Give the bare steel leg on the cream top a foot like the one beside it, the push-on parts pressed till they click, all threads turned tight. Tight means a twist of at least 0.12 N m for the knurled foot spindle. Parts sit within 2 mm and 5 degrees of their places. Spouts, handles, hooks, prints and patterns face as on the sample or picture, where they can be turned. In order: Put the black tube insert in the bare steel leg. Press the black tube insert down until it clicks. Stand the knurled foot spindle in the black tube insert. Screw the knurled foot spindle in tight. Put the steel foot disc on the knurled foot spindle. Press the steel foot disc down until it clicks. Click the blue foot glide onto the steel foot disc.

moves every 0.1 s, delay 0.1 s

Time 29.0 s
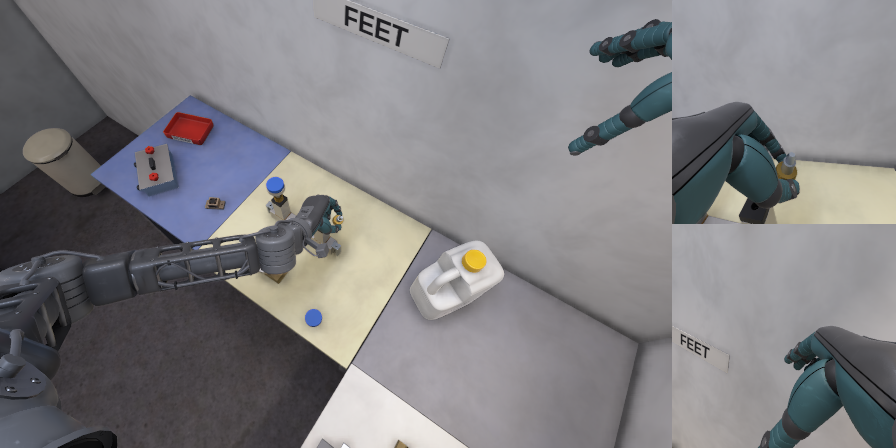C562 R571567321471584545532464588096t515488623i521606624m504606625r487607622e603590209 L498677343553583518498523403008t515470624i516437625m507456563r490458556e387625282

L483495506492489489500
L486499504493490490500
L489501503493491491500
L492502502494492492500
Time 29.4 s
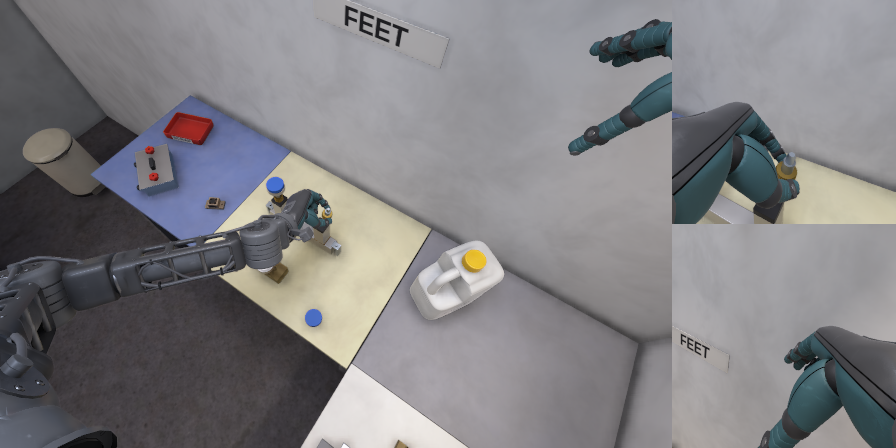C562 R571567321471584545532464588096t515488623i521606624m504606625r487607622e604590209 L492675345562577518515511402008t515470624i516437625m507456563r490458556e383624278

L493503502495493493500e497500495
L493507502496495495500
L493511503497496496500
L496514501498497497500
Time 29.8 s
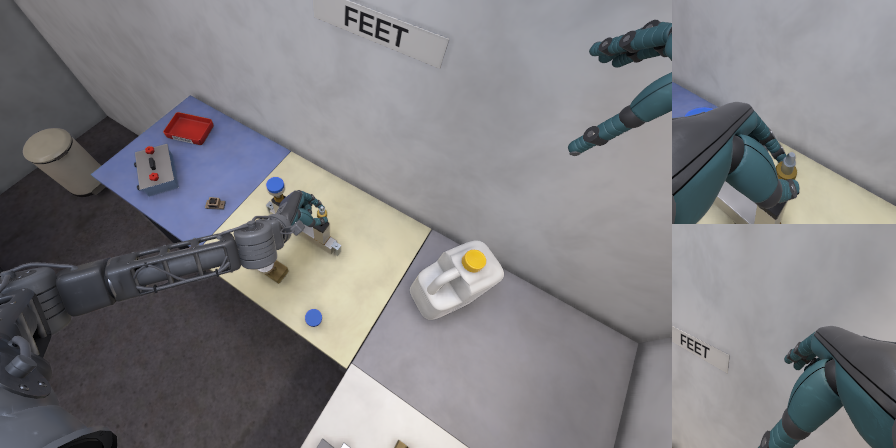C562 R571567321471584545532464588096t515488623i521606624m504606625r487607622e604590209 L489678346567572518524502403008t515470624i516437625m507456563r490458556e382625276

L499513500499498498500
L500507500499499499500
hold
L500500500
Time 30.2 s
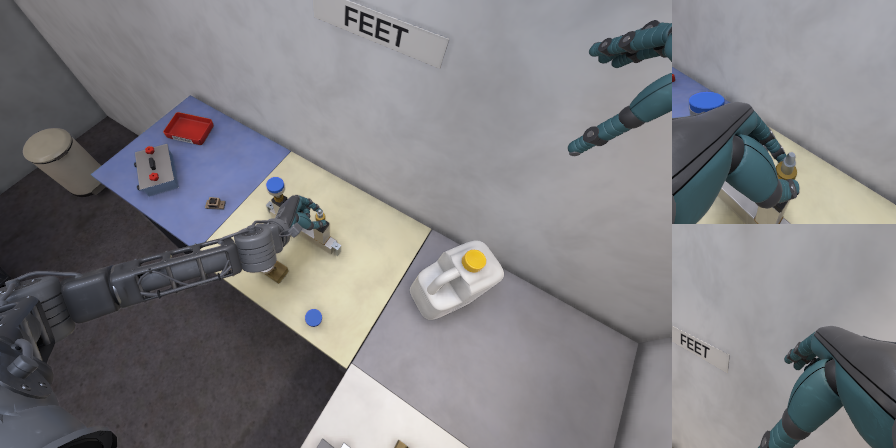C562 R571567321471584545532464588096t515488623i521606624m504606625r487607622e603590209 L489682346568571519527500404008t515470624i516437625m507456563r490458556e383627274

L500500500
hold
L500500501501499501500
L501501502
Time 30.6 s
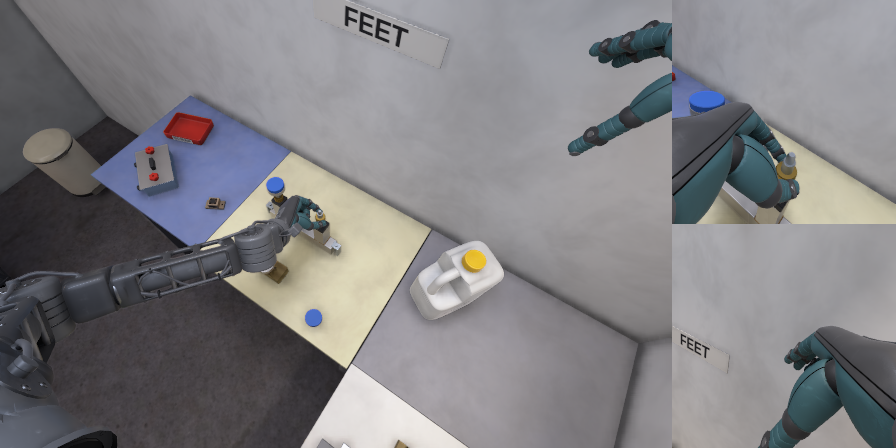C562 R571567321471584545532464588096t515488623i521606624m504606625r487607622e604590209 L488682346568571519527500404008t515470624i516437625m507456563r490458556e383627274

L501503501
L500504501
L500505500
L500506500
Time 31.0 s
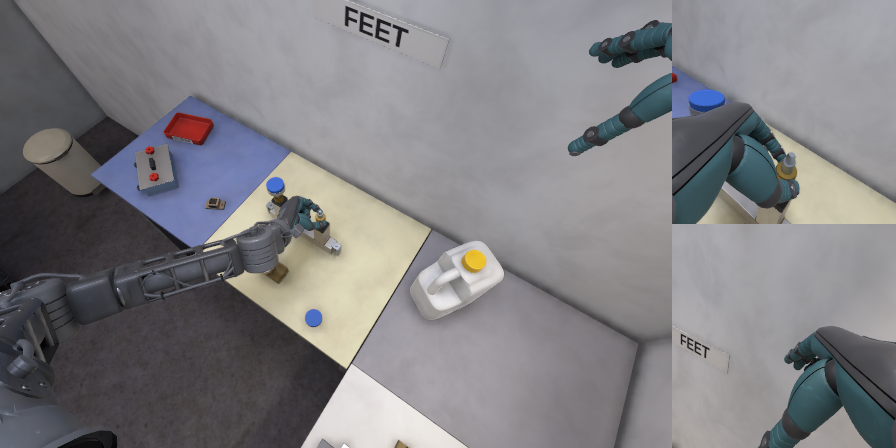C562 R571567321471584545532464588096t515488623i521606624m504606625r487607622e604590209 L489683347567571520528501404008t515470624i516437625m507456563r490458556e384628274

L500506500
L500506500
L500506500
L500506500
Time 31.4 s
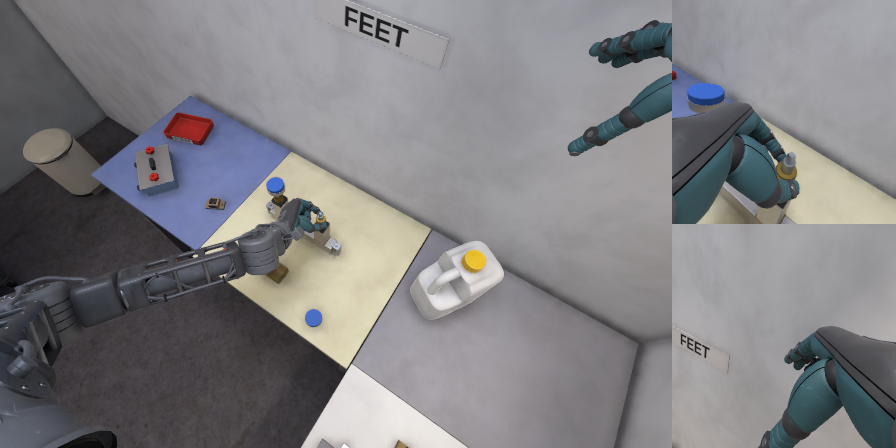C562 R571567321471584545532464588096t515488623i521606624m504606625r487607622e603590209 L489686347567571520528501404008t515470624i516437625m507456563r490458556e385629273

L500506500
L500505500
L500505500
L500507500
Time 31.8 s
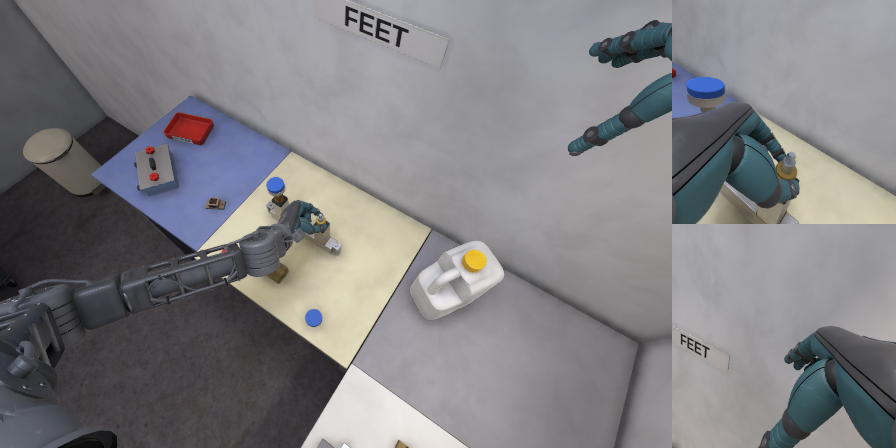C562 R571567321471584545532464588096t515488623i521606624m504606625r487607622e604590209 L489688347568571520528501404008t516470624i516437625m507456563r490458556e386631272

L500499500
hold
hold
hold
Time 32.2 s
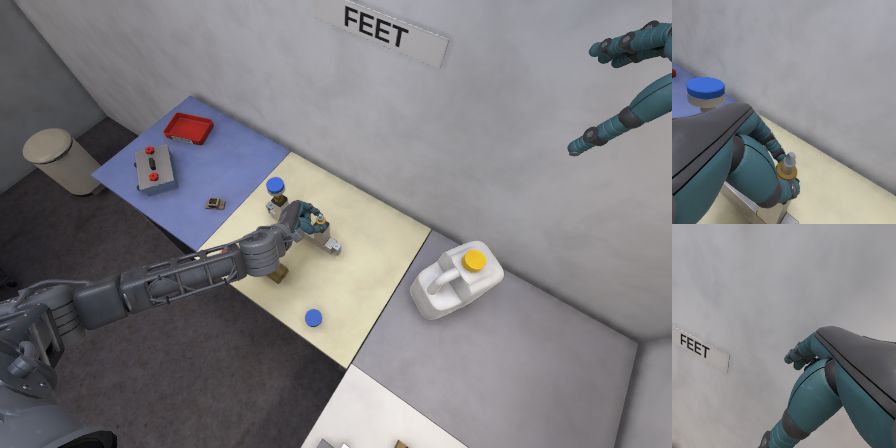C562 R571567321471584545532464588096t515488623i521606624m504606625r487607622e604590209 L489688347567571520528501404008t516470624i516437625m507456563r490458556e386630272

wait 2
L500501500t502486496i502513496r500499500
L500501500500500501500t501495499i501505499
L499501501500500503500t500501500i500499500r500501500
L499499501499501506500t500503500i500497500r500501500
L499498503498502510500t499505500i499495500
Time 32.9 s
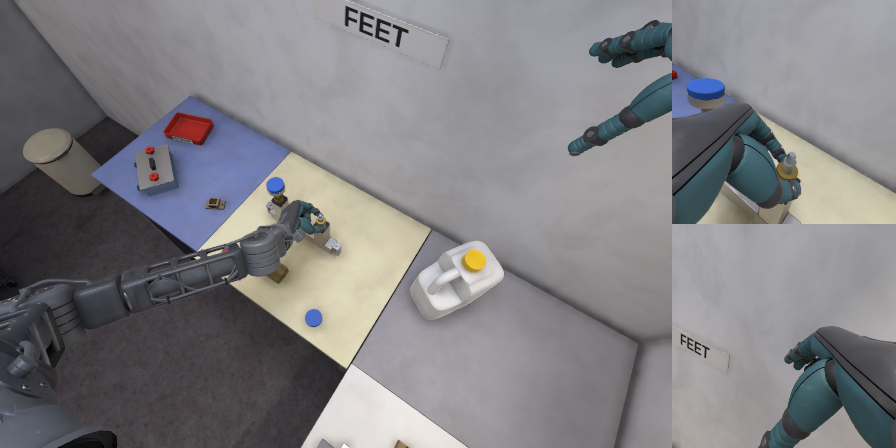C562 R571567321471584545532464588096t515488623i521606624m504606625r487607622e603590209 L488688347565574519527501404012t516472624i516436625m507456563r490458556e386630273

L500498504497503514500t499516500i500482500m500501505r500501504
L501498505497504515500t499531499i500473500m500501507r500501505
L501498504497504515500t499532498i500474500m500501507r500500507
L501498504497503515500t500517499m500500506r500501506
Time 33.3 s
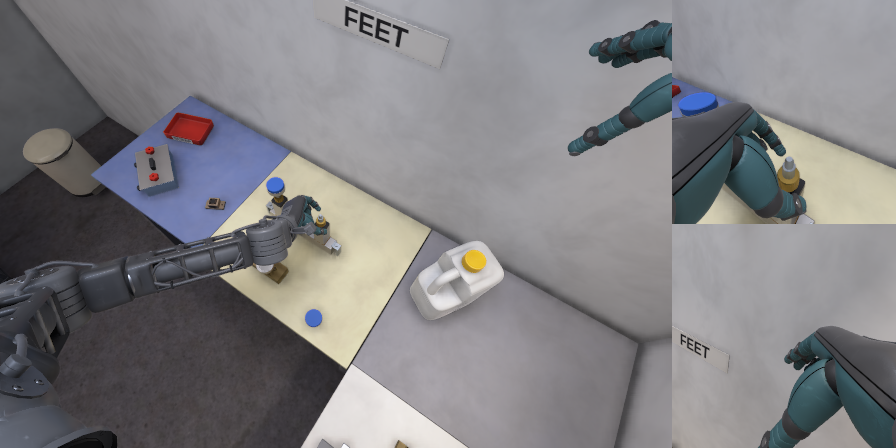C562 R571567321471584545532464588096t515488623i521606624m504606625r487607622e603590209 L488687348550586514522503403052t515500624i515410626m507457570r490459561e388627280

L502498504497503515500t500503500
L503498504496504515500
L503499504496504515500m499500501r500500501
L503499504497504514500
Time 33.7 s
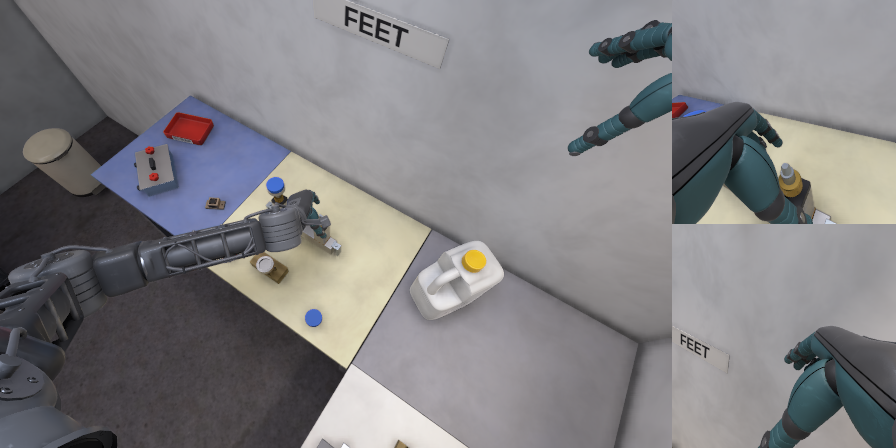C562 R571567321471584545532464588096t515488623i521606624m504606625r487607622e603590209 L488687350531595507517502401058t515503624i515404626m506457573r490460565e394627286

L503500504497503514500m500500501
L502499504497503515500e518498514
L502499506497503514500
L497501514498502509500
